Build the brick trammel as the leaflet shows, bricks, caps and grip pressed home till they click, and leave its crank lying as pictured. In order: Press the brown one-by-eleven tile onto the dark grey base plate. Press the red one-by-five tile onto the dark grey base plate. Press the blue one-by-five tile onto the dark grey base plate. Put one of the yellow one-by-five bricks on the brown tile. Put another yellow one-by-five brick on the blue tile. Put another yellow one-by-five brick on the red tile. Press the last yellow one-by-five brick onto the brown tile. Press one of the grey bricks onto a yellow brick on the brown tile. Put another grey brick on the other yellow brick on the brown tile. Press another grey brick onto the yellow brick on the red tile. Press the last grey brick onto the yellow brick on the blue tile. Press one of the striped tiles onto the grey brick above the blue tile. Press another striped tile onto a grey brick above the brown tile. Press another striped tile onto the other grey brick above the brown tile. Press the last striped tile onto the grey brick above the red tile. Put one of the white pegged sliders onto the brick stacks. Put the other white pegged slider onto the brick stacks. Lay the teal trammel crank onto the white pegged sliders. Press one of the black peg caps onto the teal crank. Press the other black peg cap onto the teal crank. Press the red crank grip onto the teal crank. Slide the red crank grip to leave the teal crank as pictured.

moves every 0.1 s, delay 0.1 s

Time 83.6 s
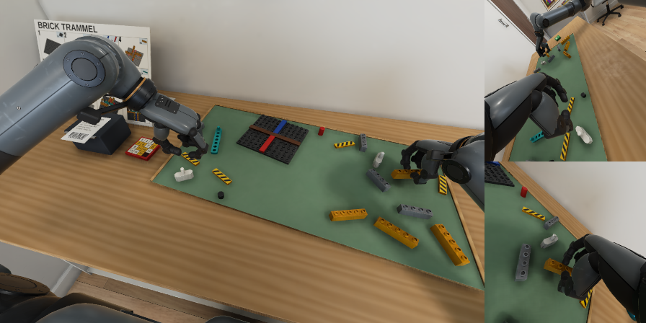C547 R607605336501600500520500598003t517531607i525558609m506544569r487540562e618587227 L467584331500600501400500502007t517470607i525437609m506456575r487460567e381568278

R491476505500502500500m500500497r500501498
R474484515500506500500
R459492525499509500500
R449497531499510500500m500501499r500501499
R444499533500511500500
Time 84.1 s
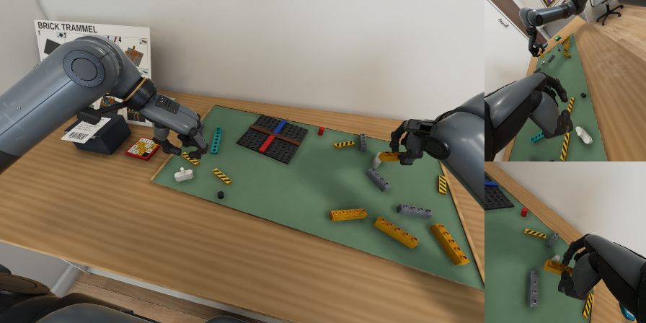C547 R594596343500600499530501596003t517531607i525558609m506544566r487541559e617585239 L467584331500600501400500502007t517470607i525437609m506456575r487460567e381568279

R443500532501512500500
R444500532501511500500
R445500532500511500500
R444500533500512500500
R444500533501511500500
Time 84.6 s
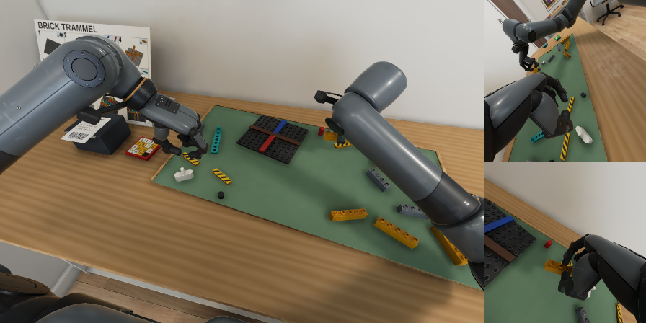C547 R560596363500600499552501585003t517531607i525558609m506545565r487542558e594584274 L467584331500600501400500502007t517470607i525437609m506456575r487460567e381568278

R447504530501511500500e455487537
R453512527501510500500
R465518520501508500500
R482521511500505500500
R494517504500503501500
